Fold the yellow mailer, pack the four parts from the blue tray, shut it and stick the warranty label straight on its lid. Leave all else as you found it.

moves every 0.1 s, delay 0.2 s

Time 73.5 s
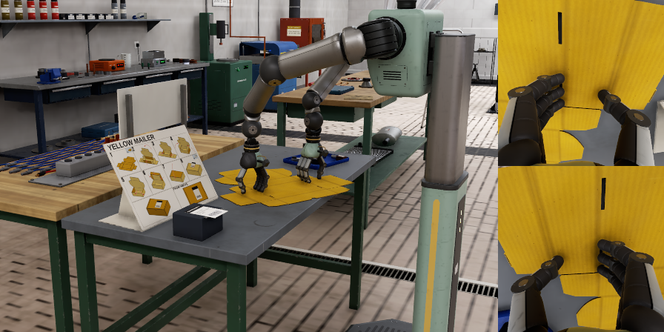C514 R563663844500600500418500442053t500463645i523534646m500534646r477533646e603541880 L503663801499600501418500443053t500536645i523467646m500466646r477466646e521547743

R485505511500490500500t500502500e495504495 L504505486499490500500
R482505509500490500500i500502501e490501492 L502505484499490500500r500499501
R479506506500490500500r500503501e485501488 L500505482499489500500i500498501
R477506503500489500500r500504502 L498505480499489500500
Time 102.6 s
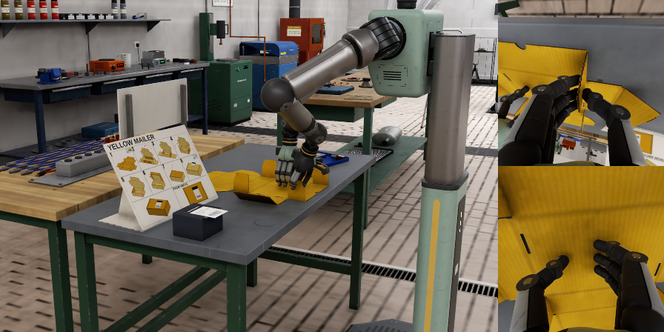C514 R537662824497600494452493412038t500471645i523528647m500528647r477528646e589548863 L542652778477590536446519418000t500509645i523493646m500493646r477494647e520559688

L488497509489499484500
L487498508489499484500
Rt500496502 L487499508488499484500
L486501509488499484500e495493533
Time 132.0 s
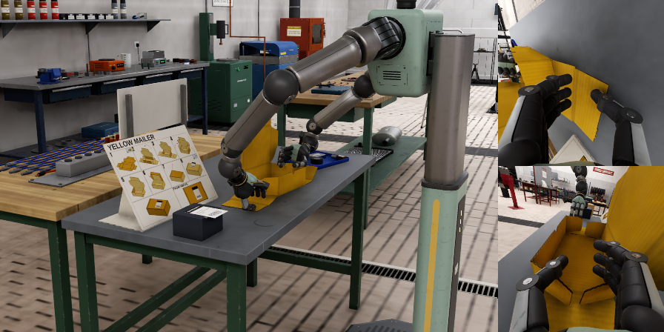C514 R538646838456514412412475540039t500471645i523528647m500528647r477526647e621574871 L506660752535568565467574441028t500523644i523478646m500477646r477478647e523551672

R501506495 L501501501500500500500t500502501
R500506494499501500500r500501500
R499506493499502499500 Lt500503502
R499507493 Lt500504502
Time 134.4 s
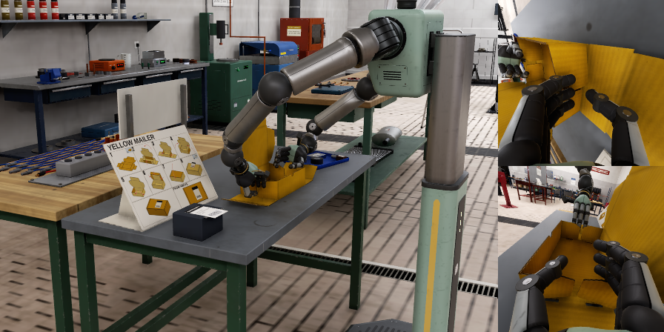C514 R534646834452514413414473543040t500470645i523528647m500528647r477529647e622576870 L508656779536567565467574442018t500518644i523482646m500483646r477483646e519555686

Rt500499500 L507500514
L497497496e498495499
Rr500499499 L486494476
L479492466
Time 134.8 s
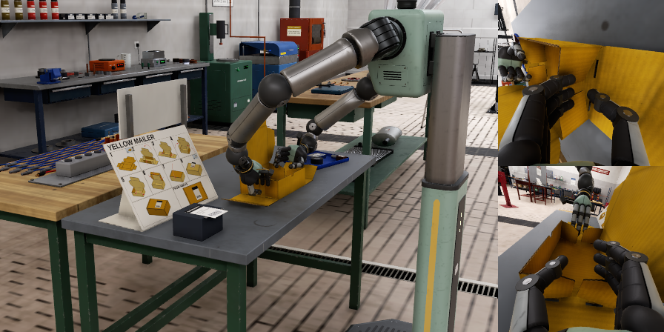C514 R534646834452514413414473543040t500470645i523528647m500528647r477528647e622576870 L511656784536567565467574442019t500519645i523483646m500482646r477483646e519557688

Rr500499499 L479491464
Rt500500501 L478489464
L477489463
L477489465
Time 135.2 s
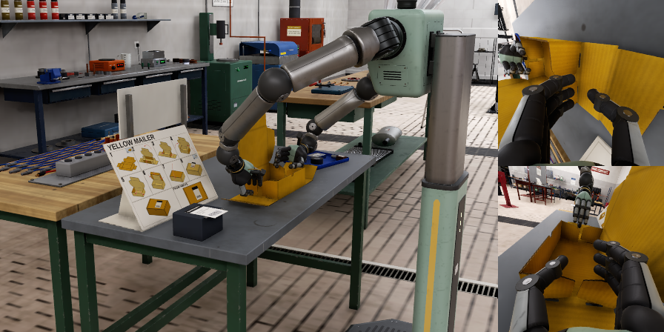C514 R534646834452514413414473543039t500470645i523528647m500528647r477527646e622576870 L502652769536567565467574442019t500519645i523482647m500482646r477483647e519552682

Rt500499500 L479493467499500500500t500501500m500499500r500499500
L483507473495500502500
L488518480491500505500
Rr500500501 L494515490493500504500
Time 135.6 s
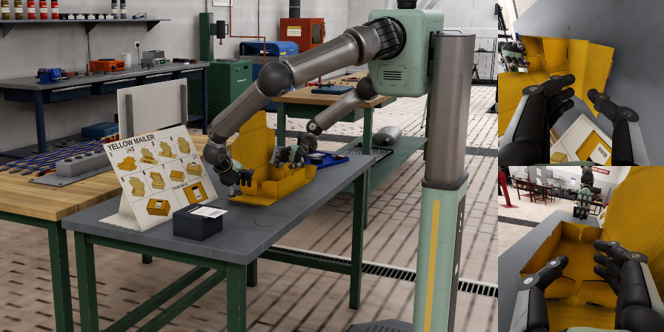C514 R535646834452514413414473543039t500471645i523528647m500528647r477527646e622576870 L492649754535568564467573441020t500519645i523482647m500482646r477482647e519547677

hold
Rr500501501
hold
L501501501t500502500i500498500m500498500r500498500
L502507505501500499500t500504500i500495500m500496500r500496500
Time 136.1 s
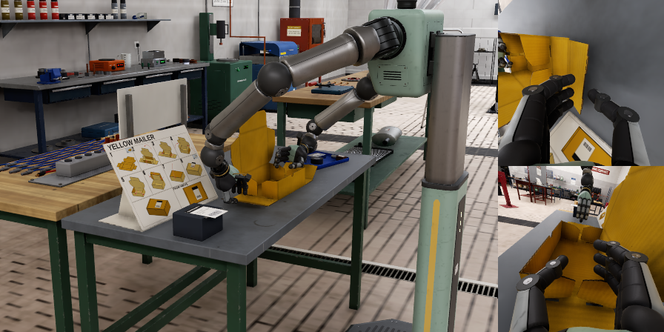C514 R535646834452514413414473543039t500471645i523528647m500528647r477528647e622576870 L490654750532574559464567435021t500520645i523482647m500481646r477482647e519547678

L503512509503501498500
L506511513503501498500i500497500
Rr500500499 L508506516502500499500t500498500i500502500m500502500r500502500
L509502518t500495500i500505500m500505500r500505500
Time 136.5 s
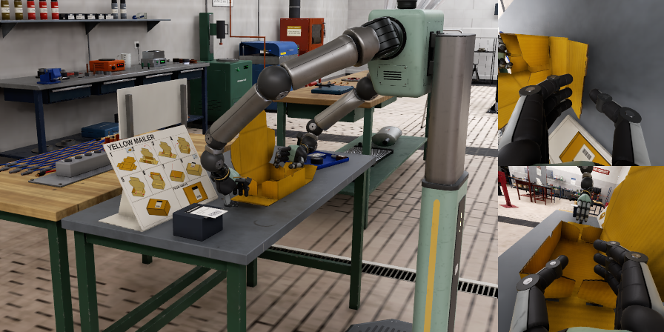C514 R534646834452514413414474543039t500471645i523528647m500528647r477528647e622576870 L491658753535571561465570438028t500523645i523478647m500478646r477478647e519551682

L509499518i500505500r500505500
L506499511t500495500i500505500m500505500r500505500
Lt500495500i500505500m500505500r500505500
Rt500498500 Lt500495500i500505500m500505500r500505500
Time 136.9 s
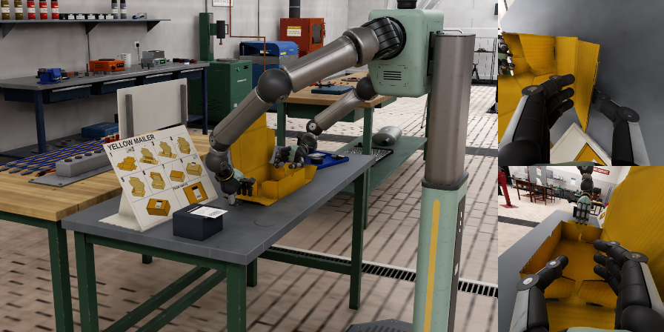C514 R534646834452514413414474543039t500471645i523528647m500528647r477527646e622576870 L495659759535571562465571438020t500520645i523482647m500482646r477482647e519553683

Lt500495500i500505500m500505500r500505500
Lt500501500i500505500m500505500r500505500
Li500505500m500505500r500505500
Rr500501501 Li500505500m500505500r500505500
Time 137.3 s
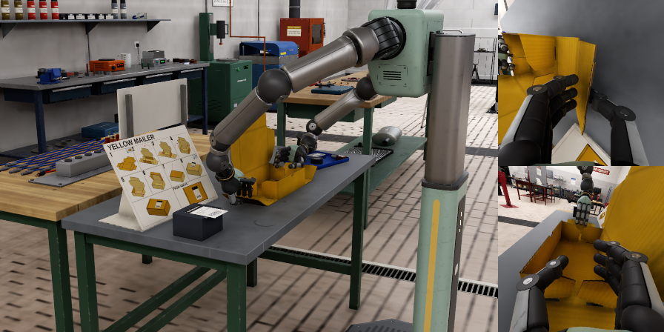C514 R534646834452514413414474543039t500471645i523528647m500528647r477528646e622576870 L494659760534571562465571438010t500515645i523488647m500488647r477488647e519553683

Li500506500m500505500r500506500
Lt500499500i500502500m500502500r500502500
Rt500497500 Lt500494498i500502499m500502499r500502499
Lt500499500i500502500m500501500r500502500
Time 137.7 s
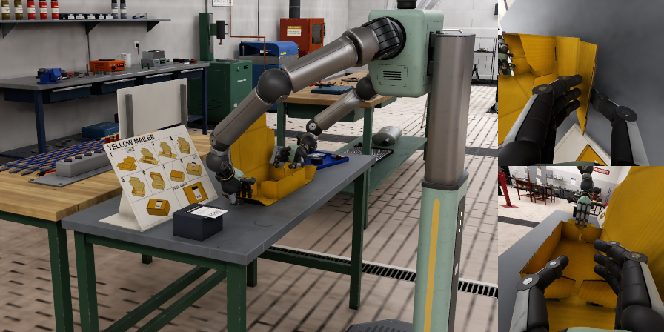C514 R534646834452514413414473543039t500471645i523528647m500528647r477528647e622576870 L495659760534571562465571438007t500517645i523494647m500493647r477494647e519553683

L501499502499500501500t500498500i500501500m500501500r500501500
L503492505494500503500t500493497i500504498m500504498r500505498e495486498
L505484509488500506500t500486493i500508496m500508496r500508496
Rr500499500 L506480512485500508500t500483492i500509496m500509496r500509496
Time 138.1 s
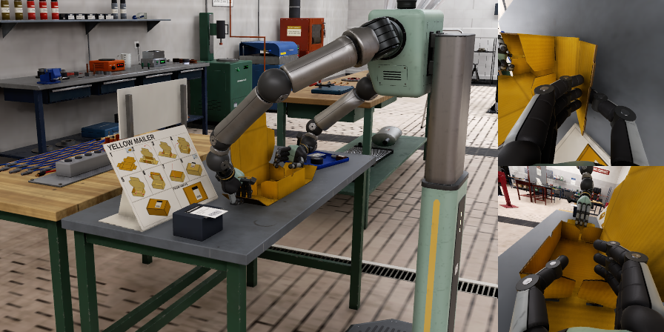C514 R534646834452514413414473543039t500471645i523528647m500528647r477528647e622576870 L495658760533574559464568436002t500515645i523495646m500495646r477495647e518550682

L506481511484500508500m500507497r500509496
Rt500496501 L507482512484500508500
L508484514485500508500m500507497r500509496
Rr500499499 L508485514485500508500
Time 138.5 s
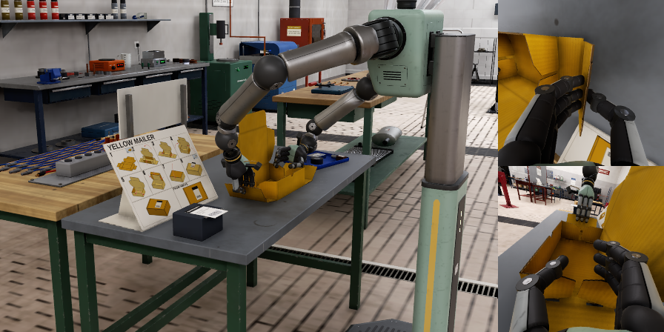C514 R534646834452514413414473543039t500471644i523528647m500528647r477528647e622576870 L497651764524587543457549424000t500513643i523497646m500497645r477497646e516543682

L509485515484500508500
L509487516485500508500
L510488517485500508500
L510489518484500508500
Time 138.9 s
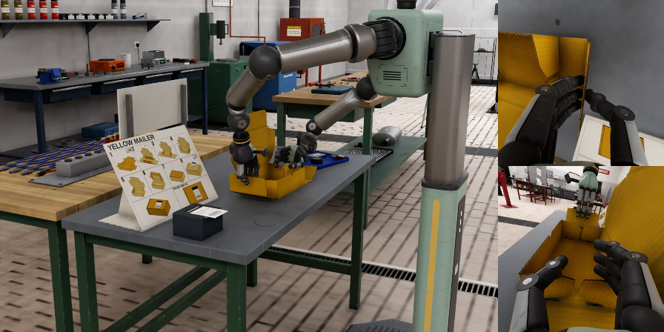C514 R534646834452514413414474543040t500470645i523528647m500528647r477527646e622576870 L500644769510597520452522415000t500512643i523497646m500497645r477497646e512536693

L511490519484500508500
L512492520484500508500e500493558
Rr500501501 L512494521485500508500e504493562
L513495522485500508500e510493566
